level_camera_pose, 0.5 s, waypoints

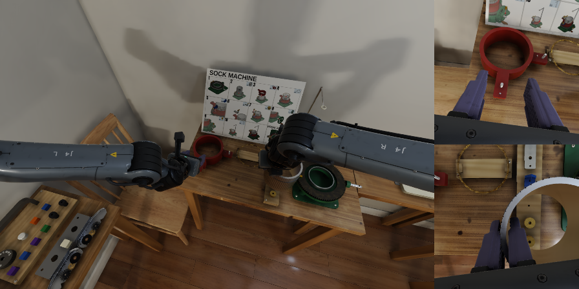R 179 560 329, 5 94 35, 100 -3 -8, 12. L -80 556 365, 23 67 70, 95 0 -31, 50. Base. Camera 714, 0 80 60, 100 0 0
R545640332505594535600497492012 L480639341523567570595500469050 B500500500

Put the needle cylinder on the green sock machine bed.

R578635334506593535600496492000
